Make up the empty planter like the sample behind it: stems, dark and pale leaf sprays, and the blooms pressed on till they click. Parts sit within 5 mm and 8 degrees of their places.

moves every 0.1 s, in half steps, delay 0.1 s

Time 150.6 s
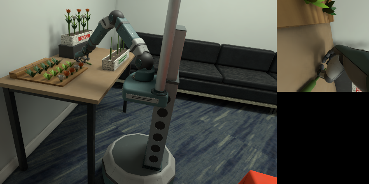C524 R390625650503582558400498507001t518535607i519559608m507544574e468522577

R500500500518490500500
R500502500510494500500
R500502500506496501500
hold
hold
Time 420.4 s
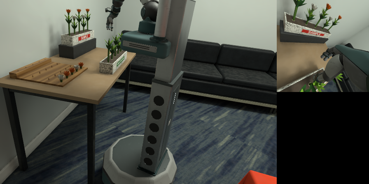C524 R443554669502600496453505588062t515508624i524585625m507585625e491445586

R457532399493484497500
R457534399493484497500
R458534401495482497500
R457534399495482497500
R457534399495482497500
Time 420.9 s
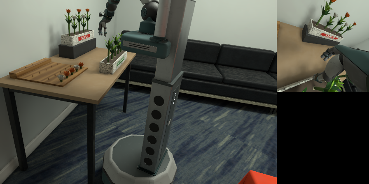C524 R434563643506600492440510580062t515508624i524585625m507585625e485442578

R457534399495480497500
R457534399495480495500
R457532399495478495500
R455532397495478495500
R457534397495478497500
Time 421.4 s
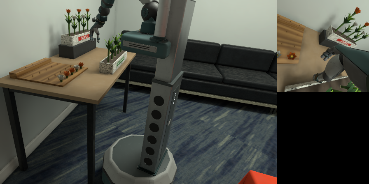C524 R424572617512599490427516566062t515508624i524585625m507585625e477443571

R457534397495478497500
R457534397497476495500
R457534397497474495500
R456536395497476497500
R456534395497476497500
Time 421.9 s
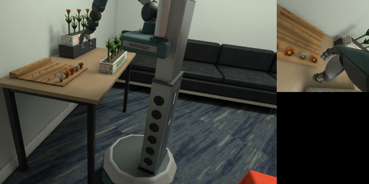C524 R415580593518598490416520550062t515508624i524585625m507585625e469446565

R459536396497474497500
R459536396497474497500
R459536396497476497500
R458536394497476497500
R458536394500474498500
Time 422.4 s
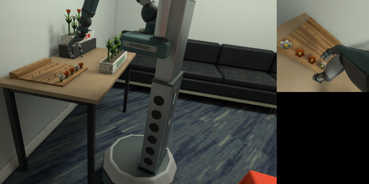C524 R405589567523597493408525530062t515508624i524585625m507585625e457452554

R461538396500474500500
R463538398500476500500
R464538401500480500500
R466538411500482500500
R475532432500486500500
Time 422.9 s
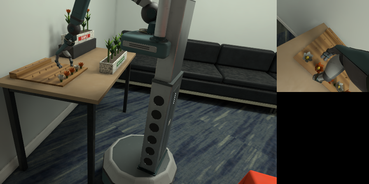C524 R395599542526597498404526509062t515508624i524585625m507585625e447462540

R484524454500490500500
R492512475
hold
R500500498
hold
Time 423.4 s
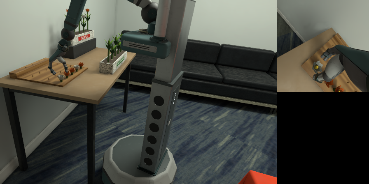C524 R391605531526596500404526501062t515508624i524585625m507585625e444467534

hold
R502516500t500506500i500495500m500495500
R502530502
R502536502t500506500i500495500m500495500
R500532500500500502500t500504500i500495500m500495500
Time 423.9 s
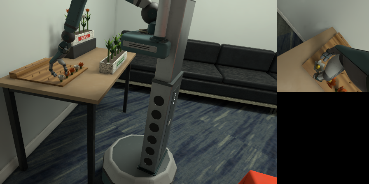C524 R391609531526596500404526501053t515513624i524581625m507581625e443470534

R502520500t500504500i500495500m500495500
Rt500504500i500495500m500495500
Rt500504500i500495500m500495500
Rt500504500i500495500m500495500
Rt500504500i500495500m500495500
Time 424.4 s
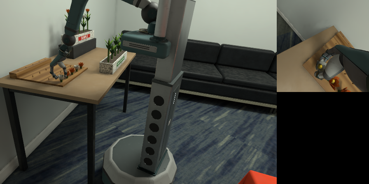C524 R391612531526597500403526501039t515519624i524573625m507573625e441473534

Rt500504500i500495500m500495500
Rt500504500i500495500m500495500
Rt500499500i500495500m499500500
Rt500499500i500495500m500501500
Rt500503499i500499499m500498499
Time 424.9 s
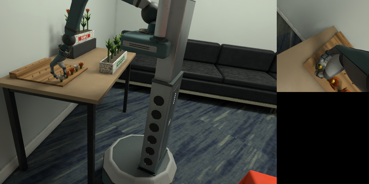C524 R391612531526597500403526501033t515520625i524567626m506570626e441473534

R500500500t501510499i499498499m500495499
R500496500t501510498
R500474502t501508499
R504448509500502500500t500507499i500496500
R515430531500508500500t500508498i500495499m500495498
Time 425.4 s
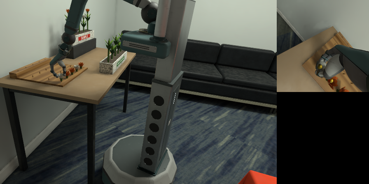C524 R391609531525597500403525501029t515524624i523567625m506569625e442471534

R528426553500512500500
R537430574500518500500t500509498m500494498
R544436587500520498500t500510499i499495499
R545444594500522498500t501511498m500493498
R548450598500524498500t501513497i499494498
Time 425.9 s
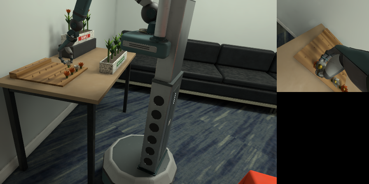C524 R401589550525597495405525517027t515524624i524565625m507567625e455452545

R549454602500526498500t501512497
R549458604500526500500t501512497i499494498m499493498
R549460604500526500500
R551460603500526500500
R552460605500528498500
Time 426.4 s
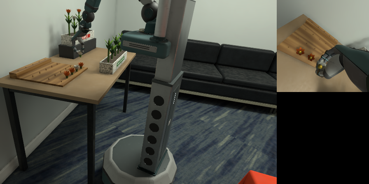C524 R413578575523597489411525539025t515526624i523565625m506567625e467443556

R552460605500528500500
R552462605500526500500
R552462605500526500500
R554460605500526498500
R556460604500526500500
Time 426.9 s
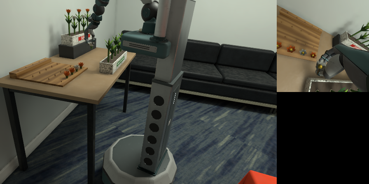C524 R424569599520597484423526558025t515526624i523565625m506566625e477439563

R561462601500526500500
R566466596500526500500
R576472586500526500500
R585482571500524500500
R586494555500522500500
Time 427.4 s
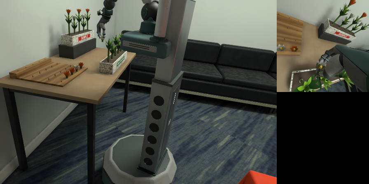C524 R443560624516597479440526576024t515526624i523565625m506566625e491435570

R581502544500520500500
R563508533500516500500
R541508526500510500500
R522506518
R513504512500502500500
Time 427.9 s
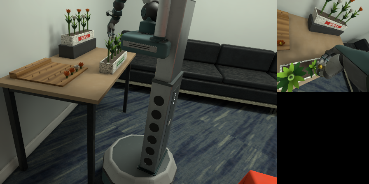C524 R456561631513597478450526583025t515526624i523565625m506567625e495435573

hold
Rt500512498
R500500502500500500500
hold
hold
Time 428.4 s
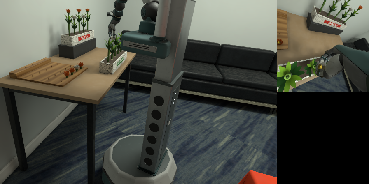C524 R457561632513597477451526583028t515524624i524565625m506568625e496435574

hold
hold
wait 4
R498506500
R496514499
R496520499
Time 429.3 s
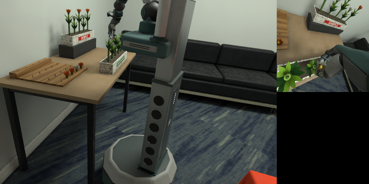C524 R457562632513597477451526583028t515523624i524565625m506568625e496435574

R500520500
R500514500
hold
hold
hold
hold
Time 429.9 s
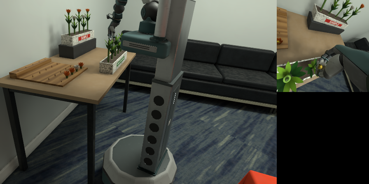C524 R456566632513597477451526583028t515523624i524565625m506568625e494437576

R500508500t501523494i499490498m500487495
R500516500t503534487i498484495m500482492
R500520500t503536486m499481491
R502520500i497484494m499480491
R502526498
R500530498t505535486i497484494m500482493
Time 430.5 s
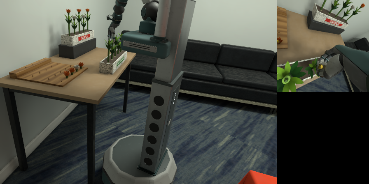C524 R456568633513597478451526583026t514525624i524563625m506567624e493439578

R500530498
hold
hold
hold
R501514496
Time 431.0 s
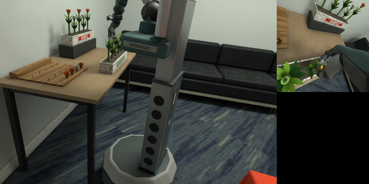C524 R456568633513597478451526583025t514523623i523562624m506565624e493439578

R501500496
R499490496
R499482496
R499484496
hold
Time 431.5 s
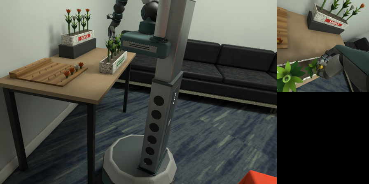C524 R457565632513597478451526583026t514524623i523564625m506567625e494437576

R498498500
hold
hold
hold
hold
R498506500t502519496i499491498m500490497
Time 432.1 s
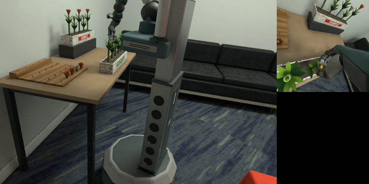C524 R456565632513597478451526583026t514524623i523564625m506567625e494437576

R500510500t501500500i500499500m500499500
R500512500t500498500i500502500m500502500
R500510500t500496500i499504500m500504500
Rt500491500i500512500m500511500
Rt500483500i500522499m500519499
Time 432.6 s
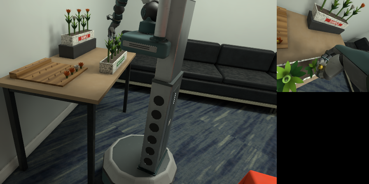C524 R456567632513597477451526583037t514519624i523570625m506573626e494438577

Rt501488500i500516500m500514499
R500496498t501494500m500507500
R500478498
R498456498m500499500
R486446491500496500500
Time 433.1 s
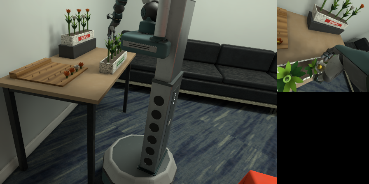C524 R456563632513597478451526583063t515508624i523586625m506586625e495436574

R469450480500490500500
R440464462502478498500
R419482446502468498500
R408512436503462497500
R407536432503462497500
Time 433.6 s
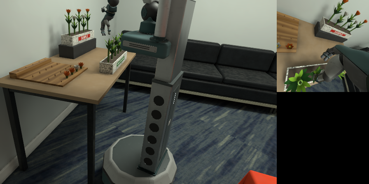C524 R441556622519597483434525571063t515508624i523586625m506585625e492433567

R413556431503462497500
R417566432503462497500
R424572433505462497500
R428578432505462497500
R432580433506464499500
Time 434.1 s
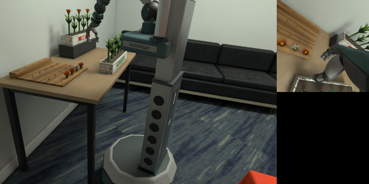C524 R421573606526596494415526545063t515508624i523586625m506585625e475443568

R434582433506466499500
R438584434504468499500
R441586435504470499500
R444584441504476501500
R447578446502480502500
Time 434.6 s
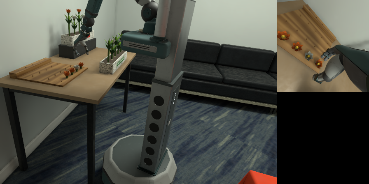C524 R407592592528596505406526523063t515508624i523586625m506585625e460455566

R460564460500486500500
R474546473500492500500
R487522487
R497508495
hold
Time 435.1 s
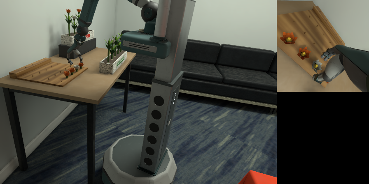C524 R400604584527596508405526515063t515508624i523586625m506585625e450467564

hold
hold
R500516500t500513500i500488500m500488500
R500532500
R500538500t500512500i500488500m500488500
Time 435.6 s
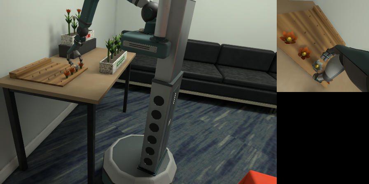C524 R400607584527596508405526515051t515514624i524580625m506579625e450468564

R498532500t500502500i500499500m501500500
R500520498t500506499i500498499m500498499
Rt500502500i500498500m500498500
R500500500t500499500i500499500m500499500
Rt500503500i500497500m500498500
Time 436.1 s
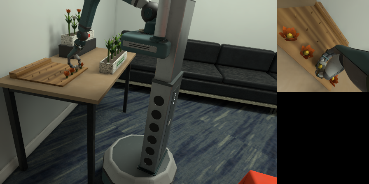C524 R400612584527596508405526515035t515522624i523572625m506572625e447474565

Rt500509499i500495499m500495499
Rt501512498i500494499m500494499
R498500502496510501500
R498500502494518501500t500509498i499495499m500493498
Rt500507499i499496500m500494499
